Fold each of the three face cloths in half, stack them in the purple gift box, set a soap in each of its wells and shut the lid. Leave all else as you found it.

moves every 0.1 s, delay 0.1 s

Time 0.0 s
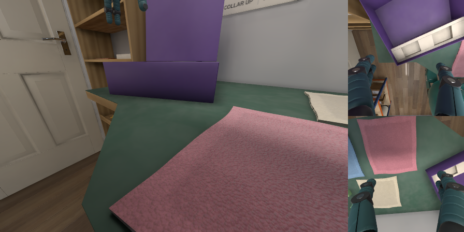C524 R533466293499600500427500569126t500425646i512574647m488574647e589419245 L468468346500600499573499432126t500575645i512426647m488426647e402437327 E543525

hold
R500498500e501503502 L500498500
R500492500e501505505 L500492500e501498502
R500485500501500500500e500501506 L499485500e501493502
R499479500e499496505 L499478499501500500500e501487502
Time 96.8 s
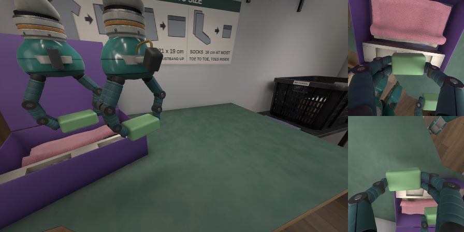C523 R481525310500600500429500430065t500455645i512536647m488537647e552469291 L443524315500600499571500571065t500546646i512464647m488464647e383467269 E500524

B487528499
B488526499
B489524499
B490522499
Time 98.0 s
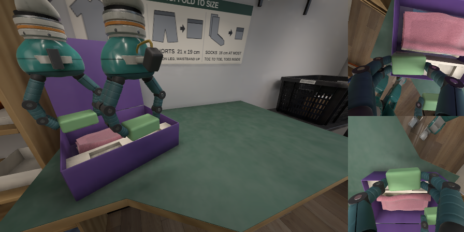C523 R481525310500600500429500430065t500455645i512536647m488537647e553469291 L443524315500600499571500571065t500546646i512464647m488464647e383467269 E500524

hold
hold
hold
hold
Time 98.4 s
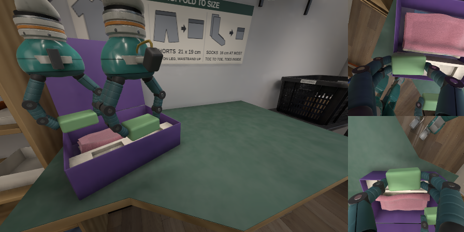C523 R481525310500600500429500430065t500455645i512536647m488537647e552469291 L443524315500600499571500571065t500546646i512464647m488464647e383467269 E500524

hold
hold
hold
R501500517500501500500 L495500501500502500500
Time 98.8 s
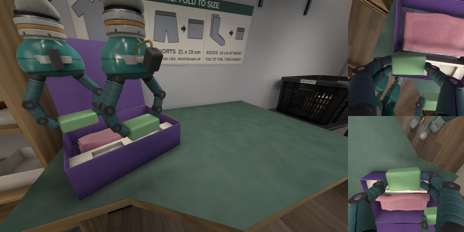C523 R481525310500600500429500430065t500455645i512536647m488537647e552469291 L443524315500600499571500571065t500546646i512464647m488464647e383467269 E500524

R502500535500502500500 L489499501500503500500
R500501547500503500500 L488499500500504500500
R497504551500503500500 L490500499500505500500
R496513539500502500500 L494500499
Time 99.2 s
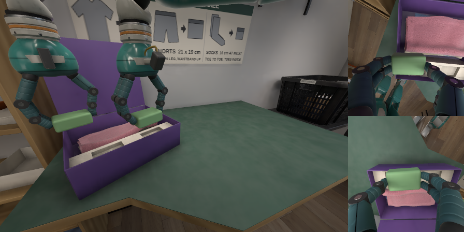C523 R481526329500600500426500432065t500455645i512536647m488537647e544468290 L439524315500600499575500566065t500546646i512464647m488464647e381467267 E500524

R496523520
R498520507
hold
R500500500 L500499500501501500500
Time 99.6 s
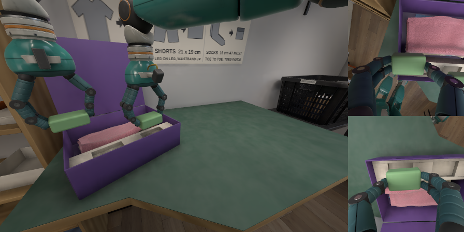C523 R480532334500600500426500433065t500455645i512536647m488537647e539472289 L439524315500600499576500566065t500546646i512464647m488464647e381467266 E500524

hold
R500501499 L500500500500500500500
R502504501500501500500 L500500500
R505509502500502500500
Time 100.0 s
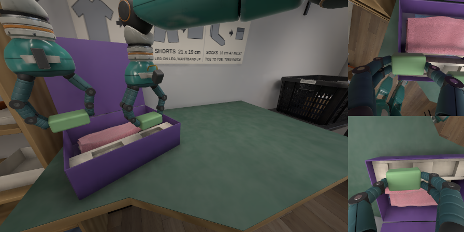C523 R480533334500600500426500433065t500455645i512536647m488537647e540472289 L438524315500600500576500565065t500546646i512464647m488464647e381467266 E500524

R506512503500503500500
R505512503500503500500
R503511502
R501511500
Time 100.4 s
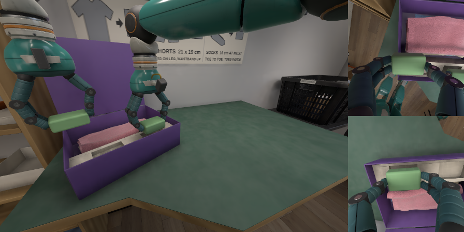C523 R482538335500600500423500436065t500455645i512536647m488537647e541475289 L438524315500600500576500565065t500546646i512464647m488464647e380467266 E500524

R500510500
R500509500
R500508500
R500508500
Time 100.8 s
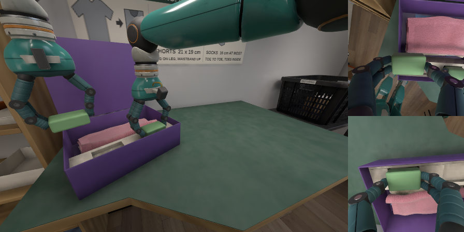C523 R483543335500600500423500436065t500455645i512536647m488537647e540477289 L438524315500600500576500565065t500546646i512464647m488464647e380467266 E500524

R500505500
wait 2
Rt500509499i500493499m500493499
Rt500501500i500499500m500499500
Rt500499500i500501500m500501500
Rt500498500i500503500m500503500
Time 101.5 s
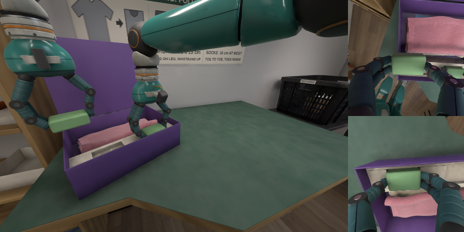C523 R482544335500600500423500436067t500453645i512537647m488537647e540478289 L438524315500600500576500565065t500546646i512464647m488464647e380467266 E500524

Rt500497500i500504500m500504500
Rt500494500i500509500m500509500
Rt500493500i500515500m500515500
Rt500497500i500515500m500515500
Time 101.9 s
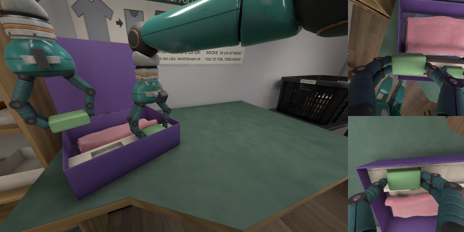C523 R483544335500600500423500436077t500448645i512543647m488543647e540478289 L438524315500600500576500565065t500546646i512464647m488464647e380467266 E500524

Rt500501500i500512499m500512499
Ri500503499m500507499
R500495500i500498500m500501500
R500482500i500496500m500496500
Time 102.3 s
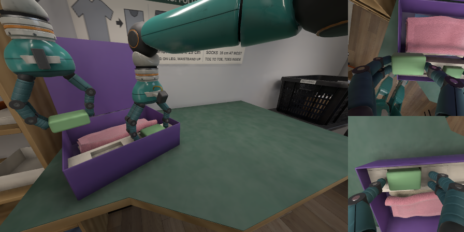C523 R483544335500600500423500436091t500448645i512555646m488557646e540478289 L438524315500600500576500565065t500546646i512464647m488464647e380467266 E500524

R501469500m500495500e505480504
R504462500m500496500
R515464501
R533471502
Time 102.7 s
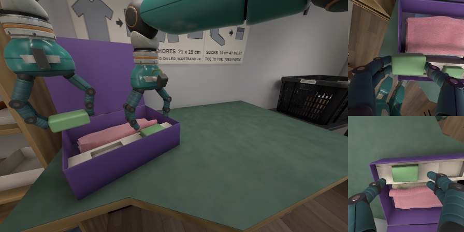C523 R484530335500600500423500436087t500448645i512552646m488552646e545469291 L438524315500600500576500565065t500546646i512464647m488464647e380467266 E500524

R549480504 L507500500
R559487504 L522500499
R562492504e556495497 L537501498
R562493503500500500500e554494493 L548503498500501500500
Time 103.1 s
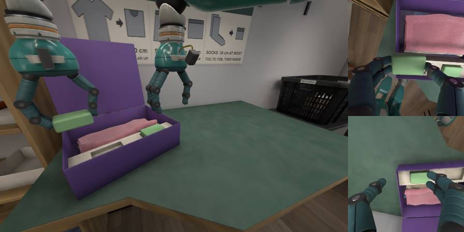C523 R505522336500600500423500436087t500448645i512552646m488552646e567467291 L444524315500600500576500565065t500546646i512464647m488464647e385468271 E500524

R556494503e546496491 L546508498
R543495502e533497491 L528518498
R528498501 L510522498
R512498501 L501513499
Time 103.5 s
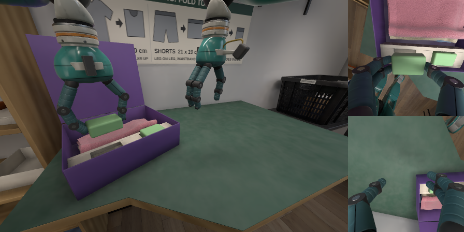C523 R527520337500600500423500436087t500448645i512552646m488552646e583465287 L459530314499600500576501564065t500546646i512464647m488464647e393473277 E500524

hold
L500500500
hold
L499502499
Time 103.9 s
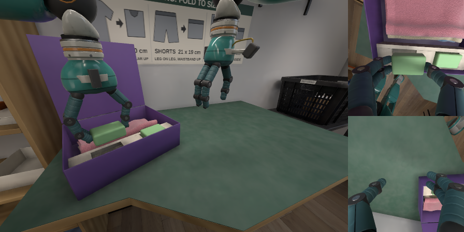C523 R528520337500600500423500436087t500448645i512552646m488552646e583466287 L460532313500600500576500564065t500546646i512464647m488464647e393473277 E500524

R500500500 L498507497500502500500
L496511495500503500500
L496512494
L497511495500502500500
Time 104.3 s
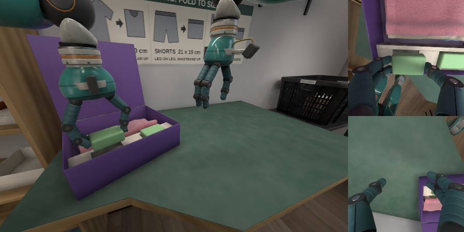C523 R529520337500600500423500436087t500448645i512552646m488552646e583466287 L458536312500600500578500562065t500546646i512464647m488464647e392475275 E500524

L499511498
L499511500
L500510500
L500509500
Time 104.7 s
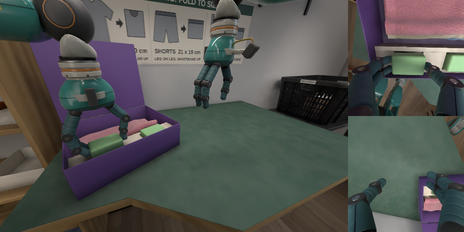C523 R529520337500600500423500436087t500448645i512552646m488552646e583466287 L458540311500600500579500561065t500546646i512464647m488464647e392477275 E500524

L500508500
L500506500
L500503500
hold
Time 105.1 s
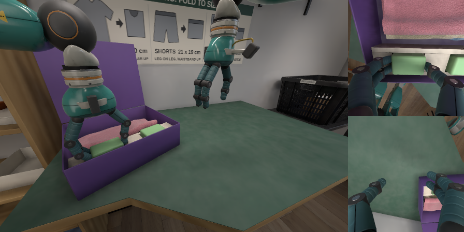C523 R529520337500600500423500436087t500448645i512552646m488552646e583466287 L458543311500600500579500561065t500546646i512464647m488464647e392479275 E500524

hold
L500500500t500488499i500510498m500509499
Lt500495500i500504500m500504500
Lt500501500i500499500m500499500
Lt500502500i500498500m500498500
Lt500503500i500497500m500497500
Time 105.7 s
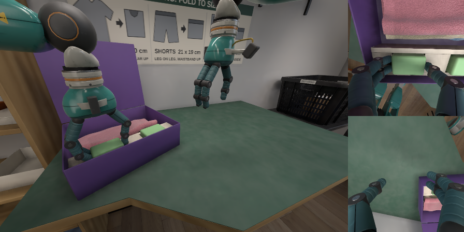C523 R529520337500600500423500436087t500448645i512552646m488552646e583466287 L458543311500600500579500561069t500548646i512462647m488463647e392479275 E500524

Lt500504500i500496500m500496500
Lt500508500i500487500m500487500
Lt500505500
Lt500500499
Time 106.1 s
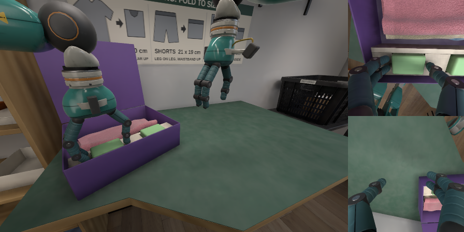C523 R529520337500600500423500436087t500448645i512552646m488552646e583466287 L458543311500600500579500561085t500555646i512452647m488452647e392479275 E500524

Lt500497500
L500499500t500498500
L500489500
L500475500
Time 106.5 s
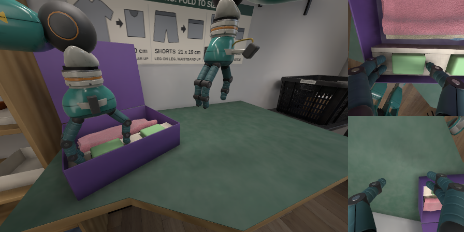C523 R528520337500600500423500436087t500448645i512552646m488552646e583466287 L458541311500600500579500561086t500552645i512449647m488450647e392478275 E500524

L500466501500501500500
L500462502499503501500
L498458509498509503500
L495454518497516504500
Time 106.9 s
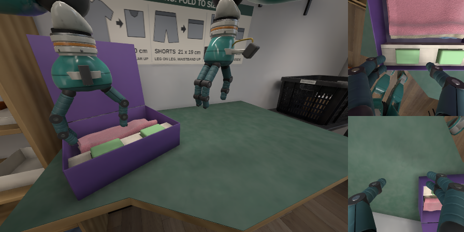C523 R529520337500600500423500436087t500448645i512552646m488552646e583466287 L457525313498600499583502556086t500552645i512449647m488449647e393470276 E500524

L493453526496525507500
L491452533496533510500e527462515
L491453535496536511500e530449512
L491451536498537512500e529446506
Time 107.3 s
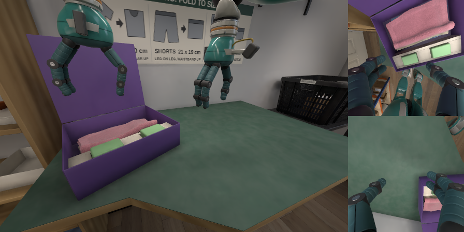C523 R529520337500600500423500436087t500448645i512552646m488552646e583465287 L454505326484599497598516515086t500552645i512449647m488449647e403453282 E500524

L490451535501537512500e527452501
L489452535502537512500e523463499
L488452535504537511500
L488454535504538511500
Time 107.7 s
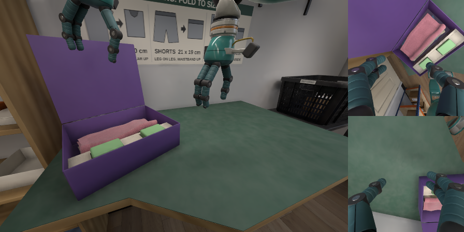C523 R528520337500600500423500436087t500448645i512552646m488552646e583466288 L449484342470595512588532464086t500552645i512449647m488449647e413437282 E500524

L486454536506535510500
L483459537507531509500
L477472538505523506500
L471485539503513503500
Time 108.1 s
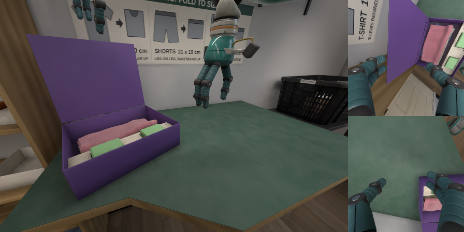C523 R529520337500600500423500436087t500448645i512552646m488552646e583465288 L442467358469589533560545434086t500552645i512449647m488449647e415432280 E500524

L471495536501506501500
L476499530501502501500
L485501518
hold
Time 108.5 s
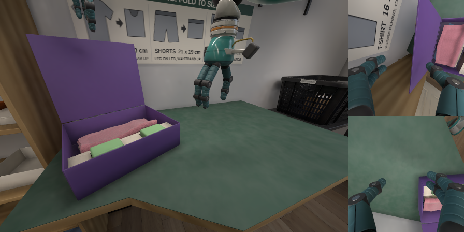C523 R528520337500600500423500436087t500448645i512552646m488552646e583465287 L432465371470588536556547431086t500552645i512449647m488449647e420434283 E500524

hold
hold
L502511499t500497500i500502500m500502500
L503522498t500489500i500510500m500511500
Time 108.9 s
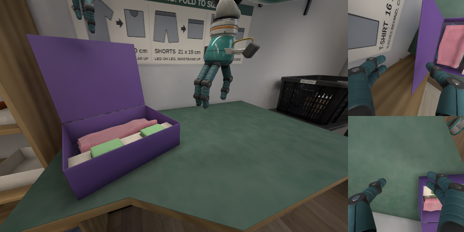C523 R529520337500600500423500436087t500448645i512552646m488552646e583465287 L432467371470588537556547432085t500552645i512449647m488450647e419434283 E500524

L503529497t500488500i500511500m500512500
L503528496i500511500m500512500
L503528496t500495500i500511500m500505500
L504527495t500497500i500505500m500505500
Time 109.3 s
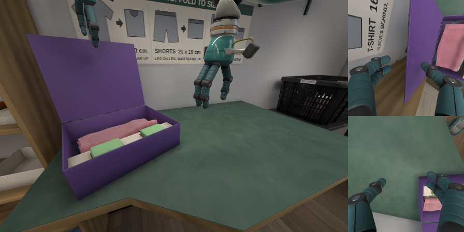C523 R528520337500600500423500436087t500448645i512552646m488552646e583465287 L433479370470588536556547432061t500540646i512462647m488462647e414439283 E500524

L508522491t500496500i500505500m500505500
L513515485t500495500m500504500
L520505477t500498500m500501500
L525499471t500494499i500506499m500505499
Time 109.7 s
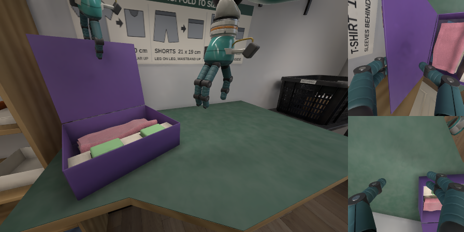C523 R528520337500600500423500436087t500448645i512552646m488552646e583465287 L438486363470588536556547432052t500536646i512466647m488466647e410441282 E500524

L528497468t500498500i500501500m500501500
L528500467
L529505467i500498500
L529509467t500501500
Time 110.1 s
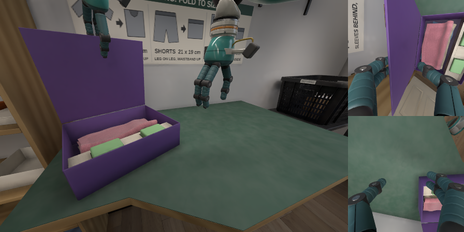C523 R529520337500600500423500436087t500448645i512552646m488552646e583465287 L450486349470588537556547432049t500534645i512468647m488468647e408438280 E500524

L527514469
L525519471
L523526473
L521530475500500500500e507507505
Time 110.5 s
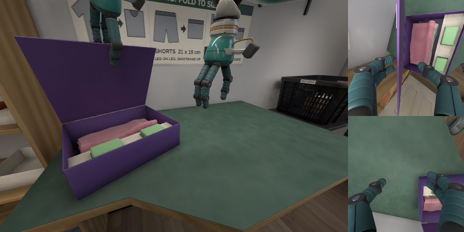C523 R529520337500600500423500436087t500448645i512552646m488552646e583465287 L461495336470588536556547432050t500534645i512467647m488468647e410440282 E500524

L519533478501500500500
L518535480502500501500
L516537482503500502500
L514535484504500503500
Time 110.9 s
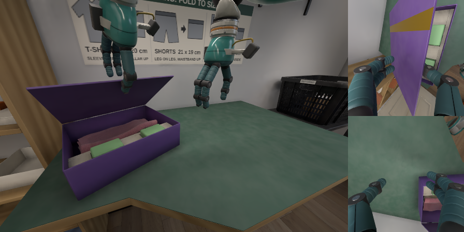C523 R529520337500600500423500436087t500448645i512552646m488552646e583466287 L468510327468586539555551433050t500535645i512467647m488468647e415445285 E500524

L511532487504500504500
L510530488503500503500t500499500
L510528489502500502500
L509524490502500501500
